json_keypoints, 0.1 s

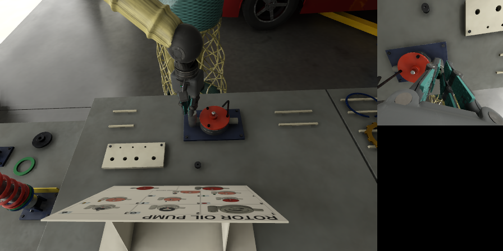R 679 -314 126, -1 0 -100, -76 -65 0, 12. Base. Camera 1091 -475 632, -55 20 -81, 42 91 -6
{"arm": {"points": [680.0, -314.4, 245.6, 691.1, -303.9, 125.6, 667.1, -324.5, 125.7]}, "base": [0.0, 0.0, 0.000]}

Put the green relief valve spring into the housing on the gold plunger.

{"arm": {"points": [680.2, -315.0, 242.4, 686.9, -308.3, 122.4, 671.6, -321.3, 122.5]}, "base": [0.0, 0.0, -0.001]}
